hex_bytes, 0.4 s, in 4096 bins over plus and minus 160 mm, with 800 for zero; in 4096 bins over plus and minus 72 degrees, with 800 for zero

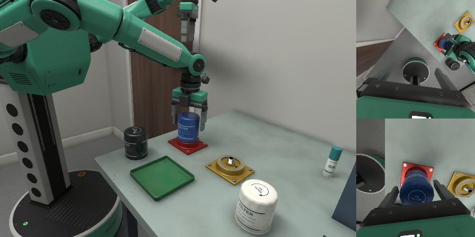R 46 312 681, 0 100 -1, 88 -1 -48, 96. L 40 39 891, 0 100 0, -28 0 -96, 110. Camera 396, 1 40 92, 100 -3 0

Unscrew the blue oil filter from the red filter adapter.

8037FE8267F98068736908007FF7FF800800800000
